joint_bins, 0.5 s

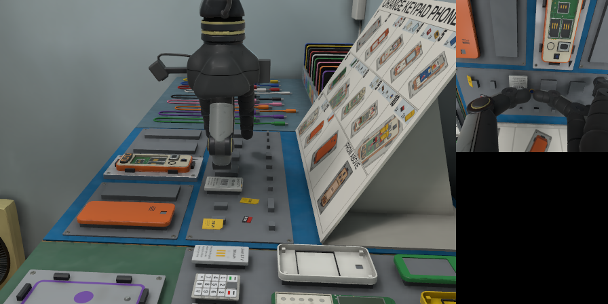R joints 23 59 20 85 -27 40 -81, 814 -132 33, 1 0 -100, -1 100 0, 3, tips 0 -14 158, 30 118 163, 0 12 160, -30 118 162. Torso joints 574. Camera 866 -776 293, -7 93 -35, 100 7 0

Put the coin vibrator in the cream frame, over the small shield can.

126 109 122 174 124 100 143 0 128 128 128 128 128 128 128 128 128 128 128 128 128
